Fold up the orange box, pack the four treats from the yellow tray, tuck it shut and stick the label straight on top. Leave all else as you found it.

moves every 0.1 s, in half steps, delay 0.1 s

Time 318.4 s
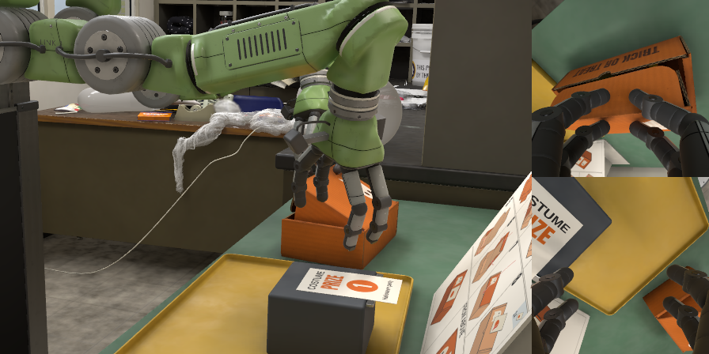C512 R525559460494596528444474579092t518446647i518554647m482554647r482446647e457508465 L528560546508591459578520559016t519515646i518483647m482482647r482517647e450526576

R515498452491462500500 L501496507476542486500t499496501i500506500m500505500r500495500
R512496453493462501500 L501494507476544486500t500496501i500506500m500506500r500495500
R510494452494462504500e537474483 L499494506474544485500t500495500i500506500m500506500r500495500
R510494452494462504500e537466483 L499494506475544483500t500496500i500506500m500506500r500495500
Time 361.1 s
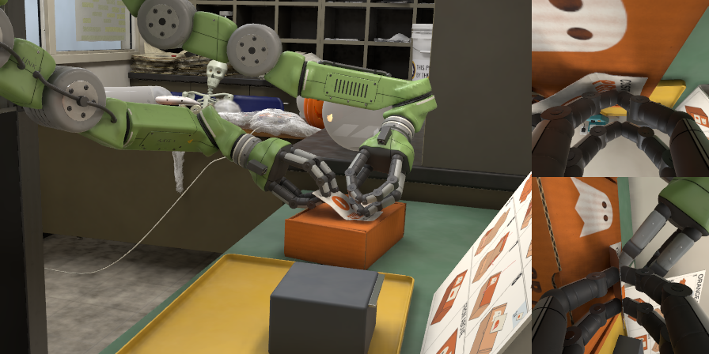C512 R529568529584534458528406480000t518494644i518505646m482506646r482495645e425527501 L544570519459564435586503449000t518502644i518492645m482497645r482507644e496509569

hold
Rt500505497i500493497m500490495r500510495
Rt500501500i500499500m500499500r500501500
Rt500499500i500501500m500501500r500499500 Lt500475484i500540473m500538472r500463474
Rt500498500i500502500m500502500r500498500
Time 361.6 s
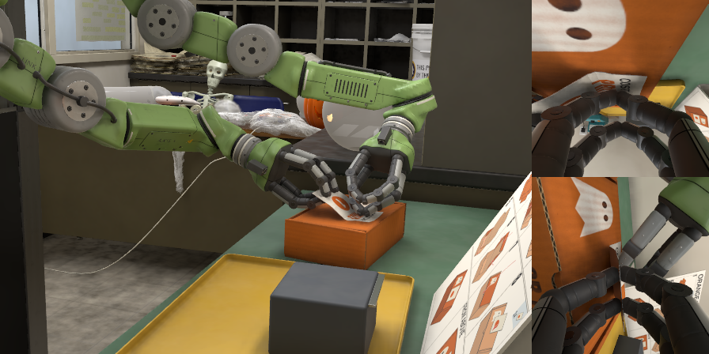C512 R529568529584534458528406480000t518493644i518505647m482507646r482495646e425527501 L544570519459564435586503449000t518501644i518492645m482497645r482506644e496509569

Rt500498500i500502500m500502500r500498500
Rt500497500i500503500m500503500r500497500
Rt500491501i500510500m500508500r500490500
Rt500488502m500508500r500488501
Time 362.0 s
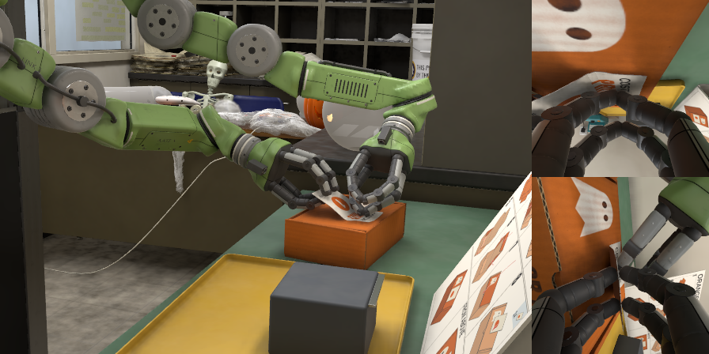C512 R529568529584534458528406480001t518490645i518508647m482509647r482492646e425527501 L544570519459564435586503449000t518501644i518492645m482497645r482507645e496509569

Rt500488502r500489500
Rt500491502r500491500
Rt500494501
Rt500502499i500494498m500494498r500502499
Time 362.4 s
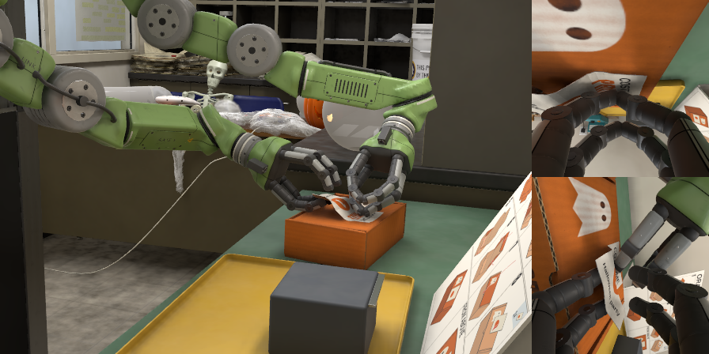C512 R529567529584534458528406480022t518478646i518516647m482517647r482484646e425527501 L544570519459564435586503449000t518501644i518492645m482497645r482507645e496509569

Rt500510497i500486495m500487495r500511497
Rt500515495i500480492m500481492r500517494 L494514499
Rt500512496r500515494
Rt500505499i500494498m500494498r500508497
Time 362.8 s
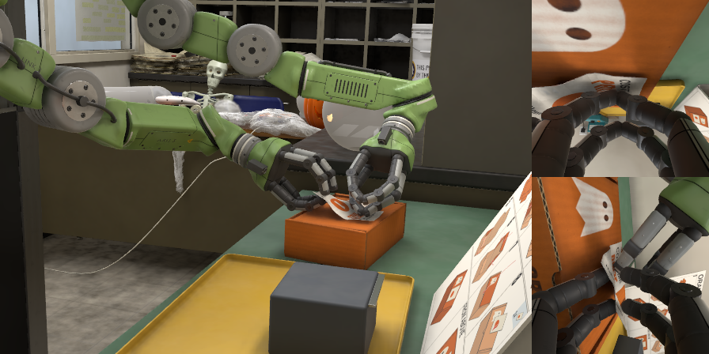C512 R529568529584534458528406480002t518486644i518504642m482506642r482491644e425527501 L544570519459564435586503449000t518501644i518492645m482497645r482507645e496509569

R497498501t500502501i500500501m500497500r500505499
R495498502t500499501i500502501m500500501r500502500
R494498504t500496502i500505502m500504502r500498501
R494498504m500503501
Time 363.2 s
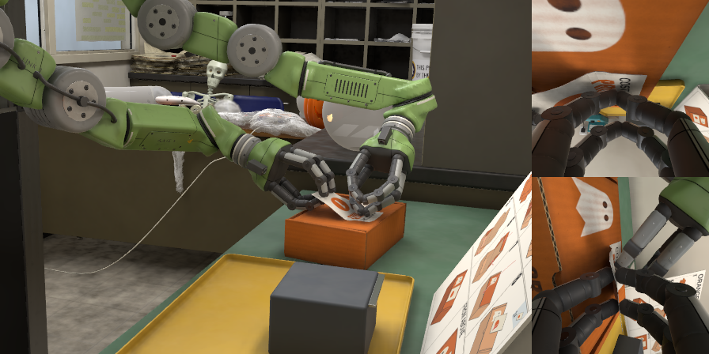C512 R528568530584534458528406480000t518487645i518503643m482505643r482491645e425527501 L544570519459564435586503449000t518501644i518492645m482497645r482507645e496509569

R492498503t500497501i500505502m500504502r500499500
R492498503500498500500i500504502m500503502r500499500
R491498505t500499500m500503502
R491498505i500503501m500503501
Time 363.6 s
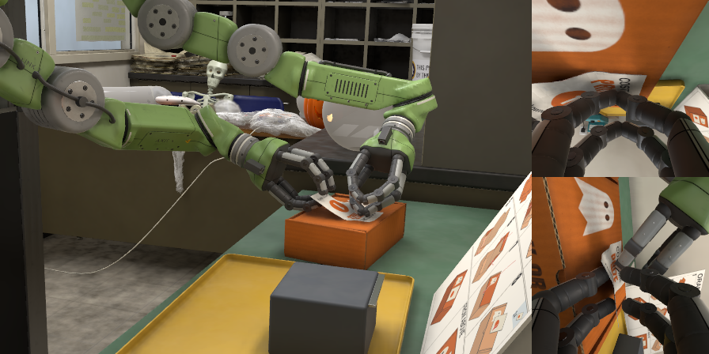C512 R528568530584534458528406480010t518482647i518508645m482509645r482487647e425527501 L544570519459564435586503449000t518501644i518492645m482497645r482507645e496509569

R491498505r500501499
R491498505r500501499
Rm500501500
R491500505i500501500
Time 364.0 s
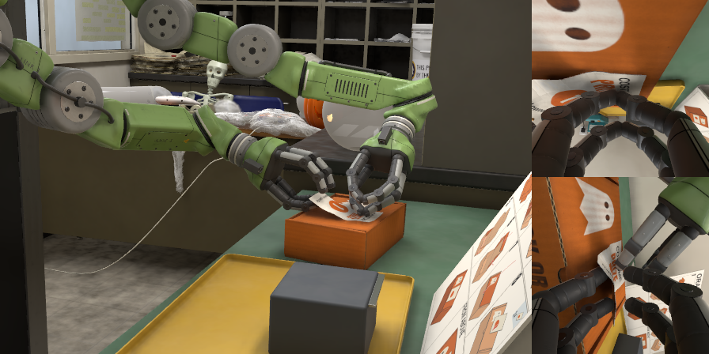C512 R527567530584534458528406480015t518480647i518511646m482512646r482485647e424527501 L544570519459564435586503449000t518501644i518491645m482497645r482507645e496509569

hold
hold
Rt500501499r500501499
Rt500502499i500499500r500502499
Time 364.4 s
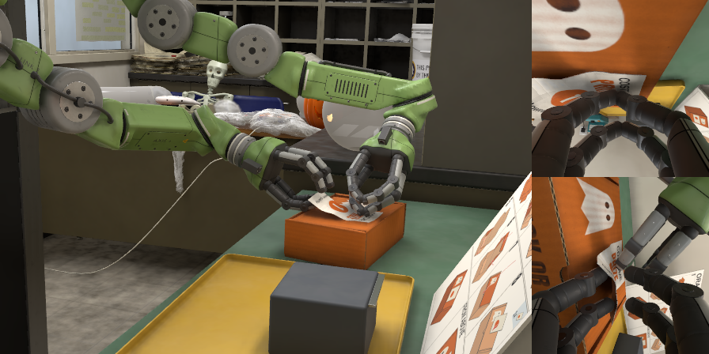C512 R526568530584534458528406480015t518481647i518512646m482512646r482485647e424527501 L544570519459564435586503449000t518501644i518491645m482497645r482507645e496509569

hold
hold
R495500502i500506501m500505500r500497500
R496500500r500496500
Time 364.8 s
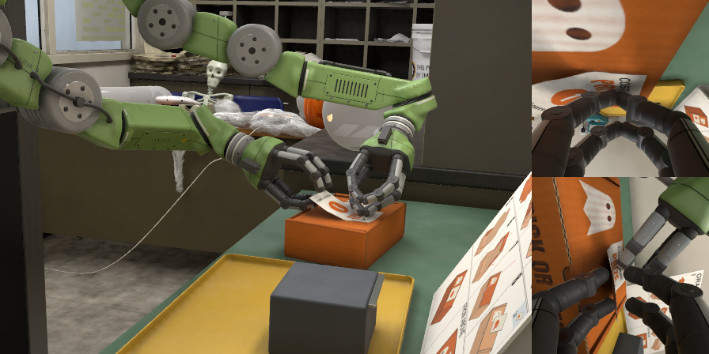C512 R526567531584534458528406480013t518482646i518511646m482512646r482487647e424527501 L544570519459564435586503449000t518501645i518492645m482497645r482507645e496509569

R496500500
R496500503
R496500503r500498500
R496500500
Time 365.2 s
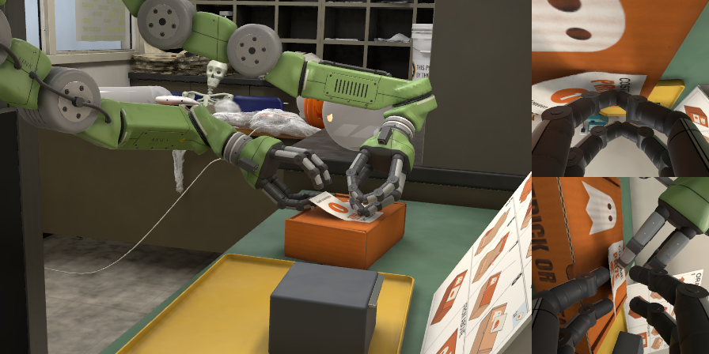C512 R525567532584534458528406480019t518482646i518517647m482517646r482484646e423527501 L544570519459564435586503449000t518501645i518492645m482497645r482507645e496509569

R496500500
R495500502
R495500502
R495500502
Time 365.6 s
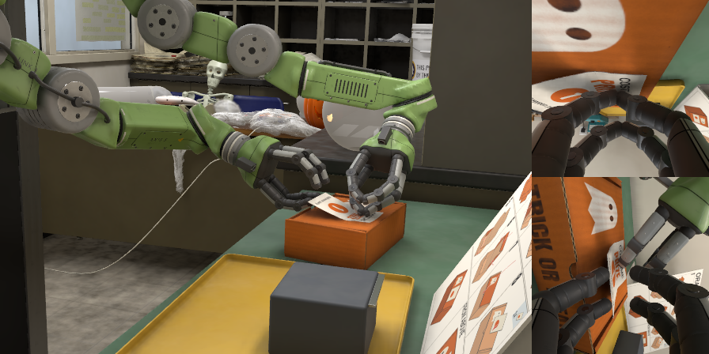C512 R524567532584534458528406480019t518482646i518517647m482517646r482483646e423527501 L544570519459564435586503449000t518501645i518492645m482497645r482507645e496509569

R495500502
hold
R498500499
hold
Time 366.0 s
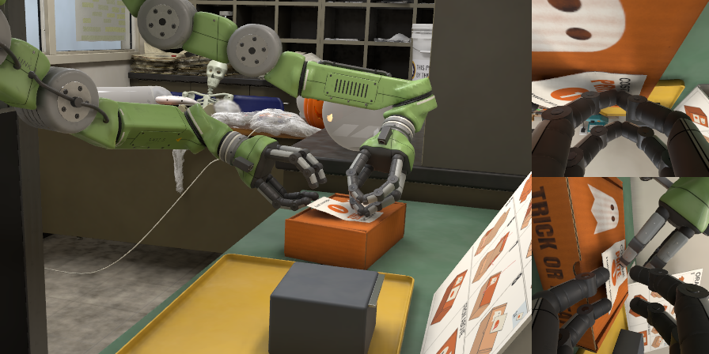C512 R523567533584534458528406480019t518482646i518517647m482517646r482483646e423527501 L544570519459564435586503449000t518501645i518492645m482497645r482507645e496509569

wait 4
R501502498
hold
hold
hold
R495500502
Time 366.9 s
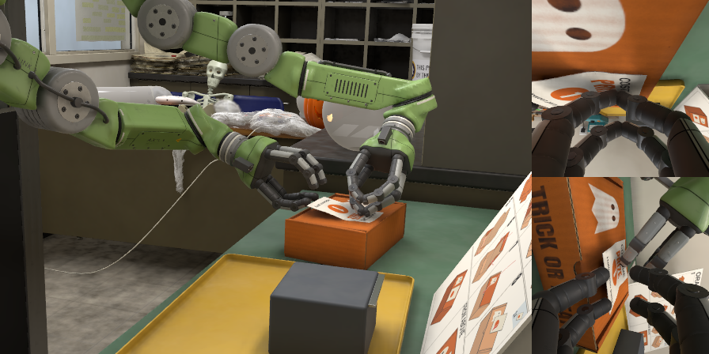C512 R523568533584534458528406480019t518482646i518517647m482517646r482483646e423527501 L544570519459564435586503449000t518501645i518492645m482497645r482507645e496509569

R487500505
R473494500501500503500e496498498 Le496514500
R461488490502500505500e476494477
R451482463505500512500e460496449
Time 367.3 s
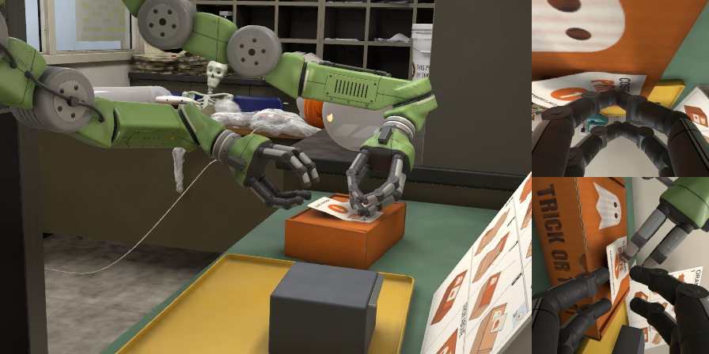C512 R518567533584535458529407480019t518482646i518517647m482517646r482482646e421527500 L544570519459564435586503449000t518501645i518492645m482497645r482507645e496510569

R444478437508500515500
R443476425509502518500
R448472421508502515500
R453470419505502512500
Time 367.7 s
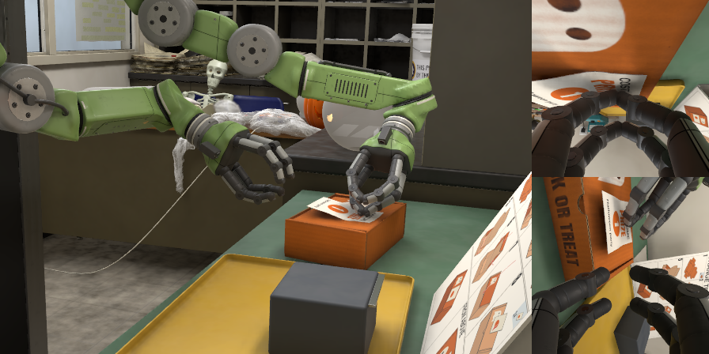C512 R506562520579547461540412474019t518482646i518517647m482517646r482482646e411525486 L544570519459564435586503449000t518501645i518492645m482497645r482507645e496509569

R456470418504502511500
R456470418504502511500e442494440 Le496506500
R459472424504502511500 Le496514500
R475482452
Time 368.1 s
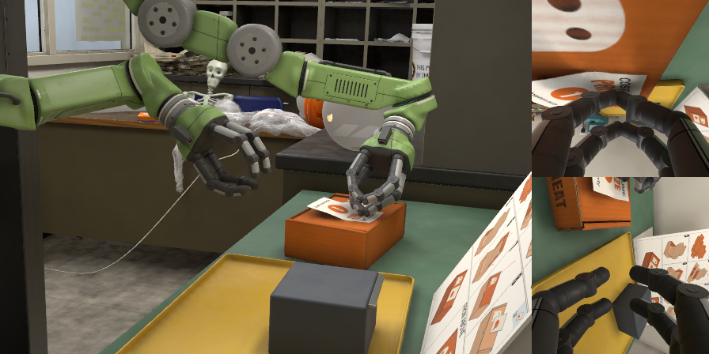C512 R496556503575556464547417471019t518482646i518517647m482517646r482482646e397522471 L544570519459564435586503449000t518501645i518492645m482497645r482507645e496509569

R493494483499502502500
hold
hold
R500500500
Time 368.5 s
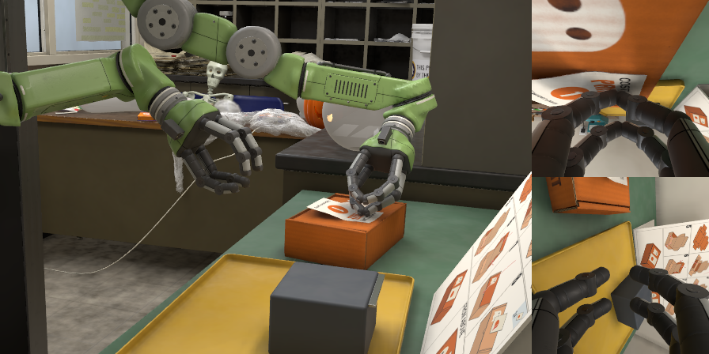C512 R493554499574557464549418470019t518482646i518517647m482517646r482482646e393521467 L544570519459564435586503449000t518501645i518492645m482497645r482507645e496510569

hold
R498486490504500506500 L494512499t501479486i500536477m500534476r500466478
R494458477506500514500 L494504499t501493494i500519490m500516489r500482490
R491440469509500518500 L494498499t501511501i500498500m500492500r500504500
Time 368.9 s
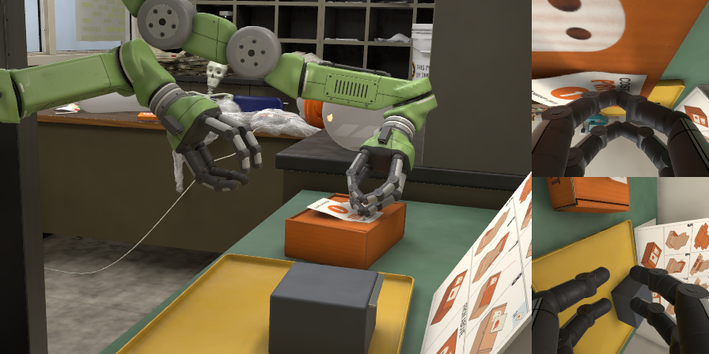C512 R493552497572560465551420469019t518482646i518517647m482517646r482482646e392520467 L544570519459564435586503449000t518501645i518492645m482497645r482507645e496510569

R489436468510500521500 L496492498t500517502i500489501m500484501r500512501
R489450477508500515500 L494484499509500495500i500488502r500512502
R492474489 L482480500525498486500
R495492497499502502500 L475480501536498477500r500504501
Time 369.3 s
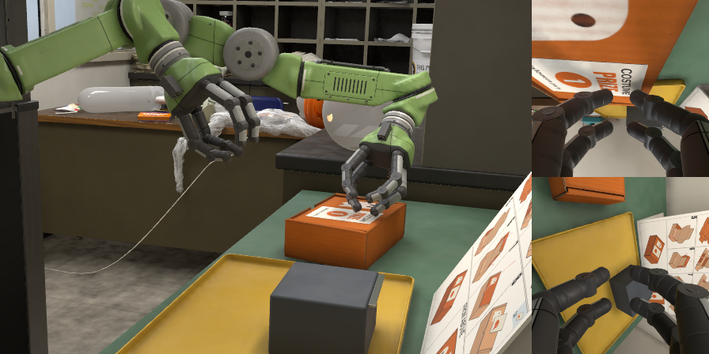C512 R491541492564571469561429464019t518482646i518517647m482517646r482482646e390518469 L544568519461569439586504449018t518518646i518483646m482483646r482517646e494510568

R496498498 L473480500538498476500
L479484503538498476500
L482496509538500476500
L485506513538500476500
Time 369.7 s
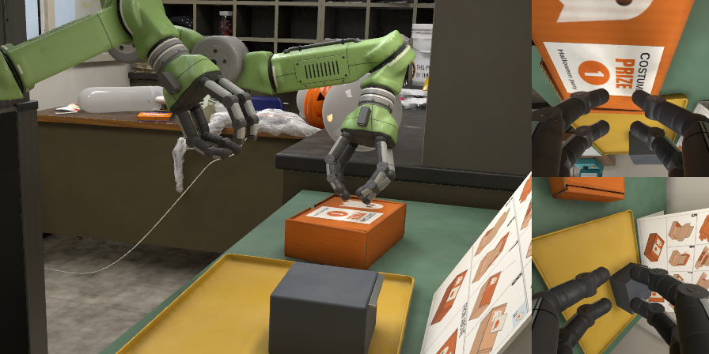C512 R491540491563571468561429464019t518482646i518517647m482517646r482482646e390518470 L539565520475587458588502452022t518519647i518481647m482481646r482519647e480515565

L484508514537500474500
L484506514537500474500
L482506514537498474500
R497500501 L487504509529498481500
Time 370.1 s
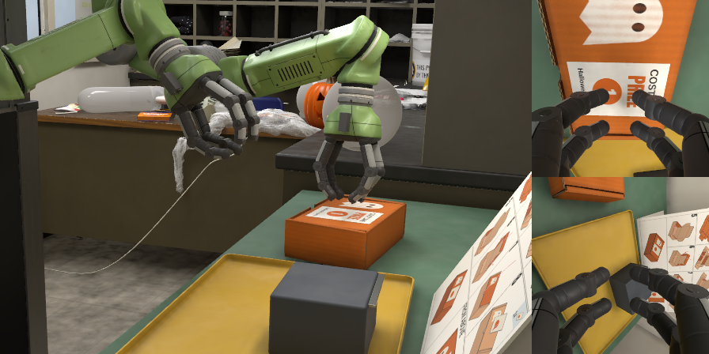C512 R491540491563571468561429464019t518482646i518517647m482517646r482482646e390518470 L537567524497599489588498452022t518519647i518481647m482481646r482519647e470519561

L493502505515500492500
hold
hold
hold
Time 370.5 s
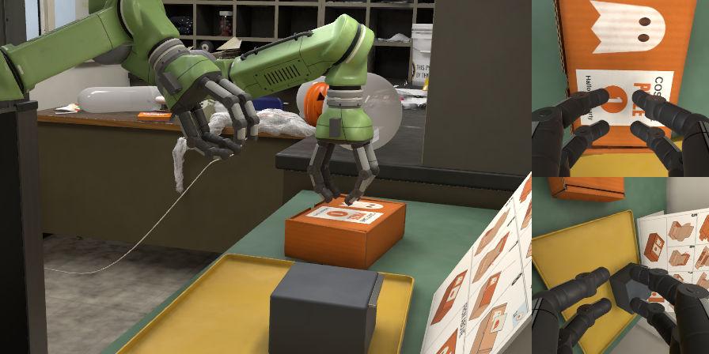C512 R491540491563571468561429464019t518482646i518517647m482517646r482482646e390518470 L536567526503600499588497453022t518519647i518481647m482481646r482519647e466522559

hold
hold
R495498502 L497498501
L497498501
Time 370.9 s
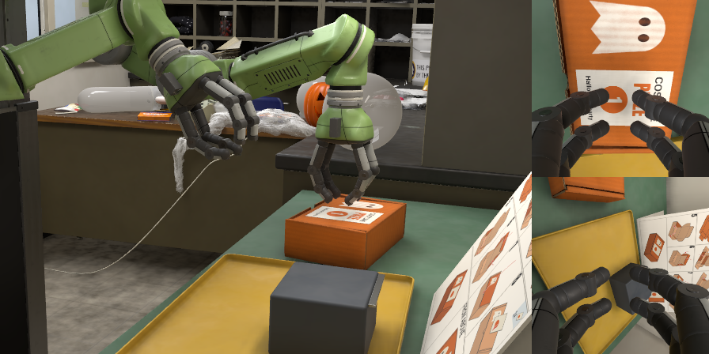C512 R491540492563571468561429464019t518482646i518517647m482517646r482482646e390518470 L536567526503600499588497453022t518519647i518481647m482481646r482519647e466522559

hold
hold
L528504538
L557508575
L566510588
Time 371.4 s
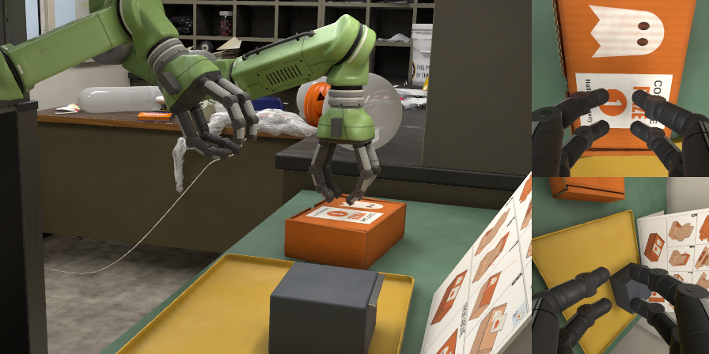C512 R490540492563571468561429464019t518482646i518517647m482517646r482482646e390518470 L538567529503600499588497453022t518519647i518481647m482481646r482519647e468521560

L566510588
L566510588
L558508577
L519510520
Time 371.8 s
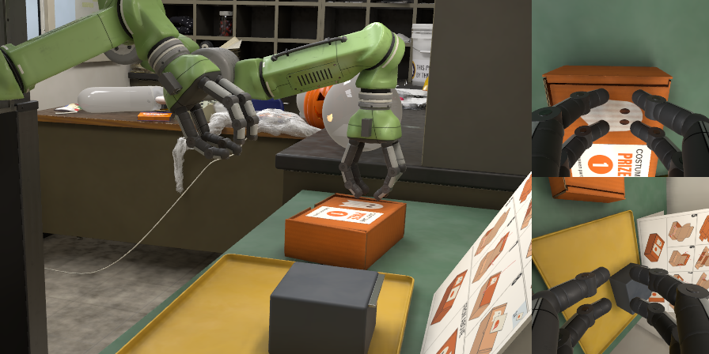C512 R491540492563571468561429464019t518482646i518517647m482517646r482482646e390518470 L553570548502600498588498453022t518519647i518481647m482481646r482519647e478520566

L480514459
L462516432
L457514428
L457514425
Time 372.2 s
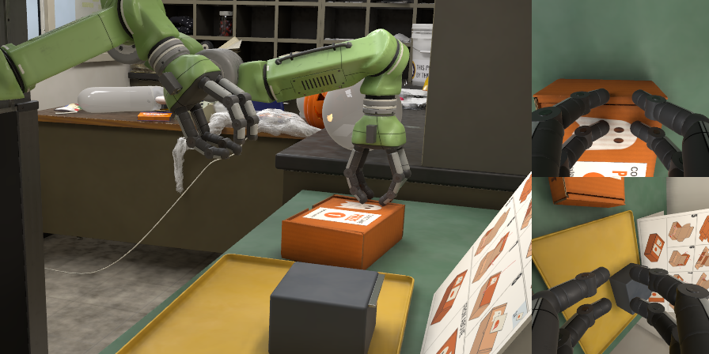C512 R491540492563571468561429464019t518482646i518517647m482517646r482482646e390518469 L553572545503600499588497453021t518519647i518481646m482481646r482519647e477521564

L457514421t500501500
L457514419
L457510423
L470498447m500499501
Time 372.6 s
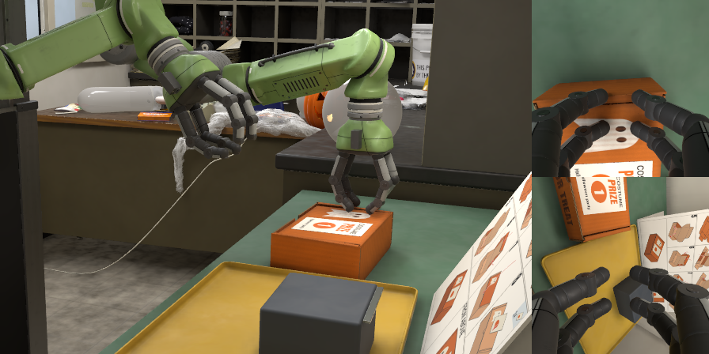C512 R490540492563571468561429464019t518482646i518517647m482517646r482482646e390518470 L545573530504600500588496453023t518518646i518480646m482481646r482519646e472522559

L484486479t500501501i500502501
L478484505
L459490520
L449496526
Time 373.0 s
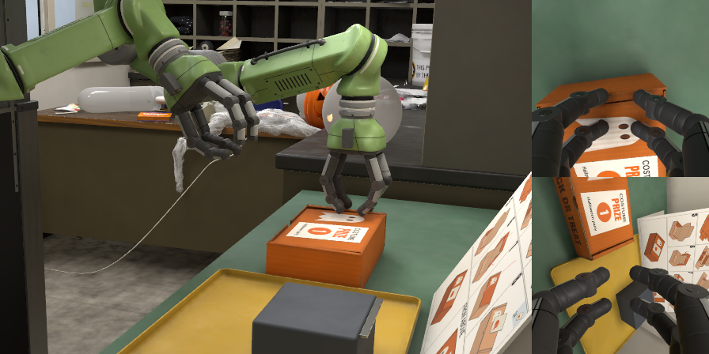C512 R491540491563571468561429464019t518482646i518517647m482517646r482482646e390518470 L540571524503600499588497452023t518520647i518481647m482480647r482519647e469522558

L456500530
L487508545i500499500
L519516561
L536518567
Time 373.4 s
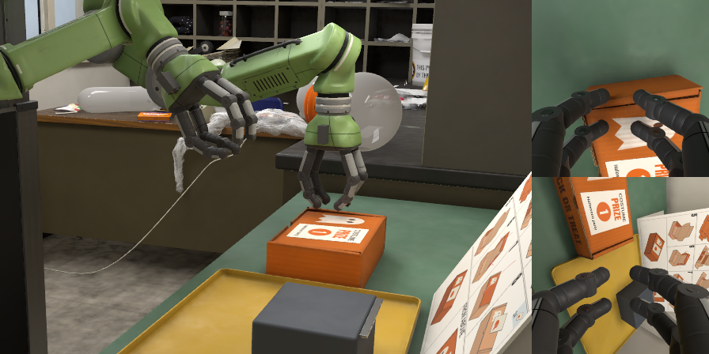C512 R490540492563571468561429464019t518482646i518517647m482517646r482482646e390518470 L532571531503600498588496453022t518520647i518481647m482480647r482519647e461525563

L531518560500500500500i500500499
L503512513
L476500459
L461498434
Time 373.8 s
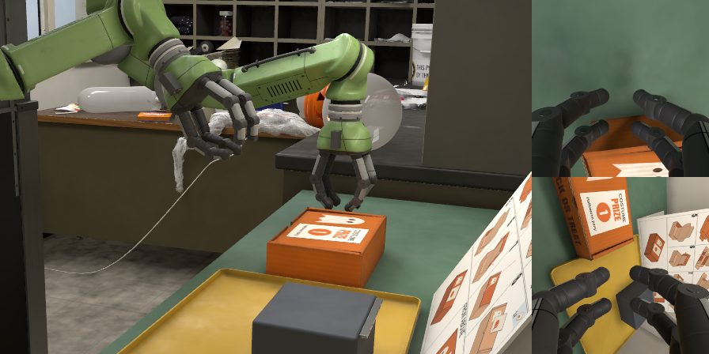C512 R491540492563571468561429464019t518482646i518517647m482517646r482482646e390518470 L537575541502600498588497453023t518520647i518481646m482481647r482519647e463526566

L463498435
L476498453
L490498479r500503501
L498500495r500503500
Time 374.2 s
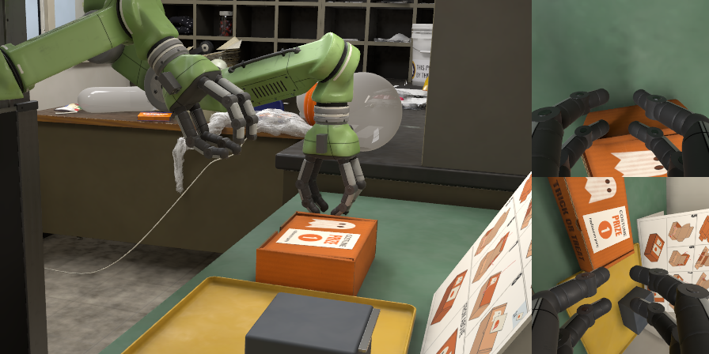C512 R490540492563571468561429464019t518482646i518517647m482517646r482482646e390518470 L531575529503600499588497453023t518520647i518481646m482481647r482517646e460526563

Lr500504501
Rt501497500i500504499m500503500r500497500 L497496496t500502499i500498500m500498499r500507501
Rt501491500i500509499m500509500r500491500 L497480496t500507499i500492500m500492499r500515501
Rt500487500i500513500m500513500r500487500 L499462497t500512500i500487501m500487500r500522501
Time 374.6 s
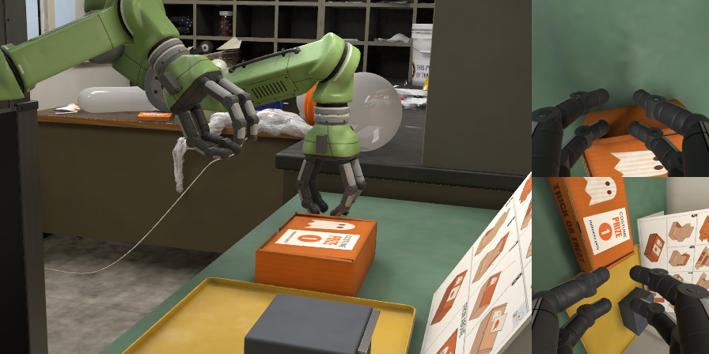C512 R491540492563571468561429464020t518482646i518518647m482518646r482482646e390518470 L531574529503600499588497453023t518520647i518481646m482480647r482517646e460526562

R496498498e502512501 L504440511497498501500t500512500i500487500m500487500r500524500
R495498497e501514503 L510426529495494502500r500509500e507480504
R492496498501500503500e499510502 L527438558492488503500r500499500e522476518
R490494497e499508502 L543458586489482504500r500495500
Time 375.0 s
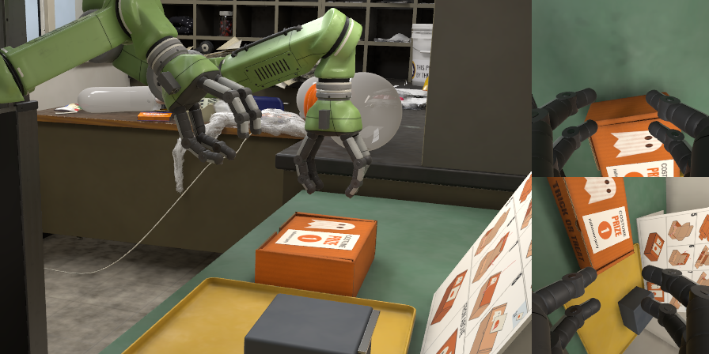C512 R490540491563571468561429464045t518469646i518530647m482530646r482470646e390520470 L532563531503600496589496455050t518533647i518467647m482467647r482540647e462522563

R491494496501500503500i500501500e497506501 L546466596487478505500r500496500
R491496496501500503500e497506501 L546470596485478504500
R489494495501500503500e497504501 L547468594486478502500
R487494494501500503500e497506501 L547468594487478503500
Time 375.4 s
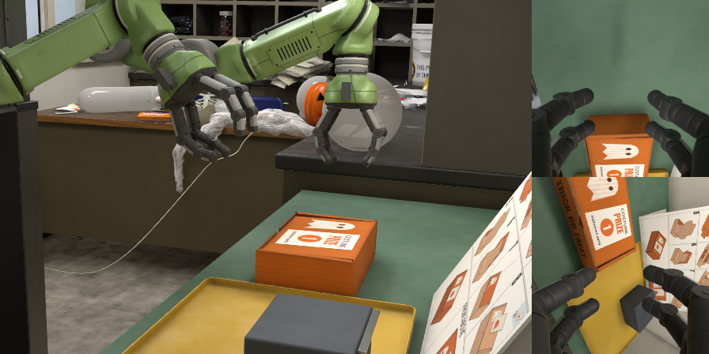C512 R488539490562572469562431463046t518469646i518531647m482531646r482469646e390521470 L542555550501599486595495469052t518534646i518466646m482466646r482535647e469516571

R488492492503500504500e499506502 L545468594487478503500
R490494493 L542472587488480501500
R493496496 L525482554493488501500
R496498498499500502500 L506492519
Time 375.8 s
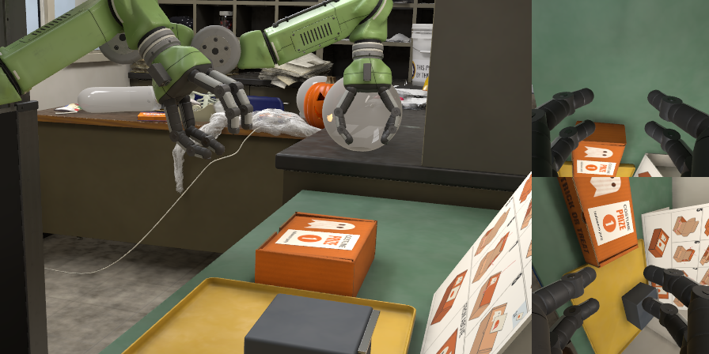C512 R486538489560574471564433462046t518469646i518531647m482531646r482469646e389522470 L553548570502597476599495485053t518534646i518466646m482466646r482535647e478509580

hold
L497498496501500498500
hold
R500502496501500503500t500497500i500503500m500504500r500497500
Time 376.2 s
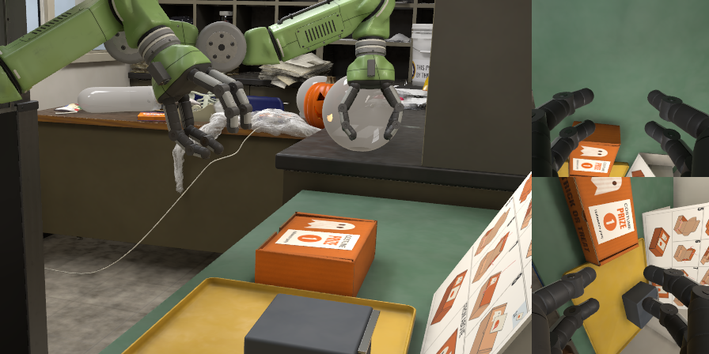C512 R486538489560574470564433463046t518469646i518531647m482531646r482469646e389522470 L554547573502597475599495487053t518534646i518466646m482466646r482535647e479508581

R522520469505494516500t500491500i500509500m500509500r500491500e515520537 Le500498500
R545536440511488532500t500486500i500514500m500514500r500486500
R555542424513484537500t500484500i500517500m500517500r500483500
R556540423513482537500t500486500i500516500m500516500r500484500e598504532 Le500496500
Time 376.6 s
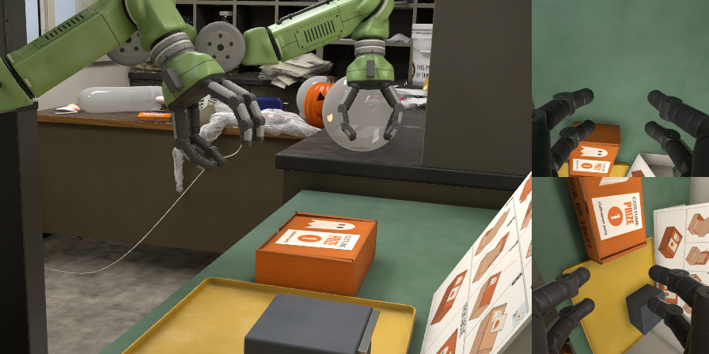C512 R491543482551583476574444463062t518460646i518539647m482539647r482461647e393524477 L553548573502597475599495487053t518534646i518466646m482466646r482535647e479508581

R556542423515484538500t500491500i500510500m500510500r500490500e614496509
R557544425513486537500 Le500506500
R556556441512490535500
R556570458510496534500 L496498500
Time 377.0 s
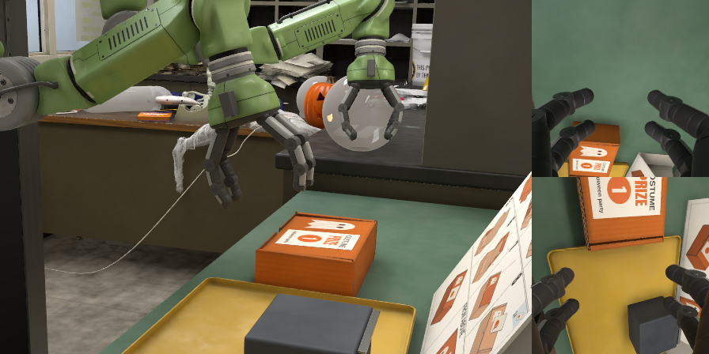C512 R503553466526596491591472469091t518446646i518553647m482553647r482447647e416523480 L554547573502597475599494487053t518534646i518466646m482466646r482535647e478508581

R554574471509500531500
R549576477509500527500
R528574489504500515500
R507570499
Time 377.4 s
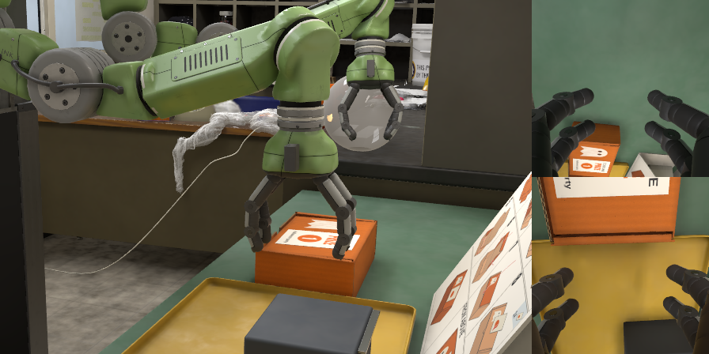C512 R515569458501600500595499470092t518446646i518554647m482554647r482446647e439519474 L554547573502597475599494487053t518534646i518466646m482466646r482535647e478509581

R496564507
R496554507
R498544508
R499532506
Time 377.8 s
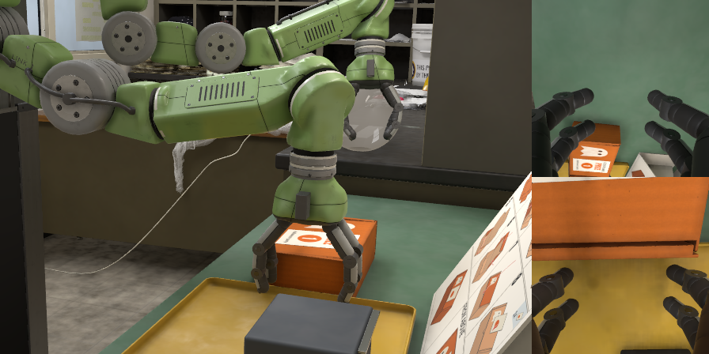C512 R516583458499600500595501469092t518446646i518554647m482554647r482446647e441523474 L553547573502597475599494487053t518534646i518466646m482466646r482535647e478509581

R501518503
R499504502
hold
hold
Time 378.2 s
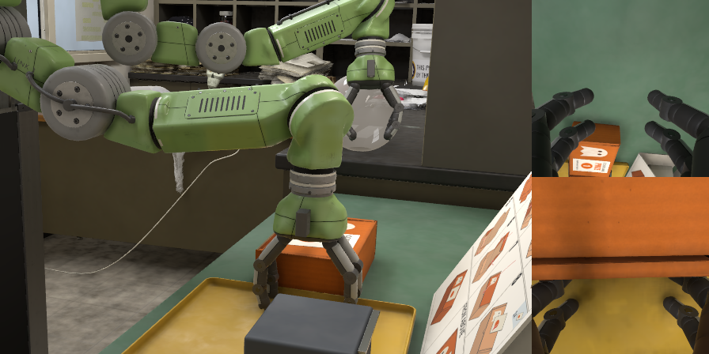C512 R517588459500600500595500469092t518446646i518554647m482554647r482446647e441525474 L554547573502597475599495487053t518534646i518466646m482466646r482535647e478508581

R500500509
R504500520
R506500528
R507500535
